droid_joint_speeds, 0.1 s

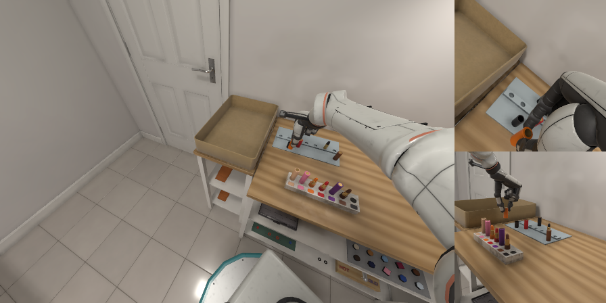R joints -36 6 104 -20 38 6, 559 362 120, 1 1 -100, 89 45 1, 5, tips 21 47 177, 23 84 178, 9 63 90, -14 59 80, -31 59 73. Torso joints 347. Base. Camera -5 214 611, 46 47 -75, 72 -70 0

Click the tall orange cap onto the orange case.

[0.26, -0.53, 0.51, 0.28, -0.01, -0.44, 1.00, 0.000, 0.000, 0.000, 0.000, 0.000, 0.000, 0.001, 0.009, -0.004, 0.005, 0.014, -0.009, -0.010, 0.014, -0.013, 0.000, 0.000, 0.000, 0.00]
